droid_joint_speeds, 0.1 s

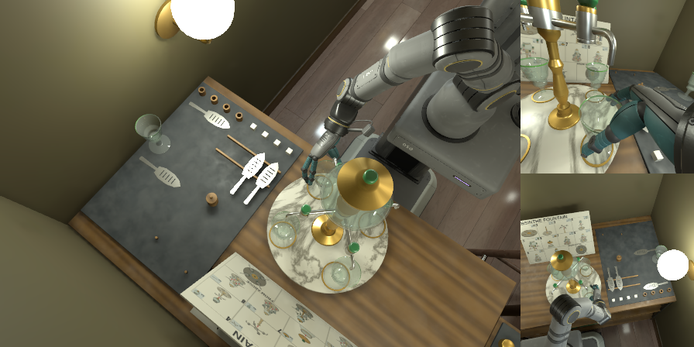R joints 28 34 -28 136 -71 -60 72, 359 -175 120, 31 50 -81, 87 -50 3, 81, tips 13 -9 104, 20 88 105, 5 88 106. Torso joints 585. Base. Camera 728 -105 1044, -27 -21 -94, -61 79 0

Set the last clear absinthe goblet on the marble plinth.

[0.09, -0.25, -0.21, -0.04, -0.47, -0.01, 0.29, 0.01, 0.000, 0.000, 0.000, 0.000, 0.000, 0.000, 0.000, 0.000, 0.000, 0.000, 0.000, 0.000, 0.00]
